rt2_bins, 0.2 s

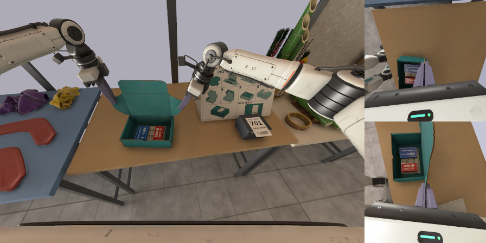R 565 2 155, 11 39 -91, 97 -26 1, 2. L 574 312 180, 2 -7 -100, 97 22 1, 2. Base. Head 0 50. Camera 147 0 542, 64 0 -77, 0 -100 0

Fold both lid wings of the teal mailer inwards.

0 116 134 128 128 128 74 254 120 125 128 128 128 182 255 128 128 128 128 128
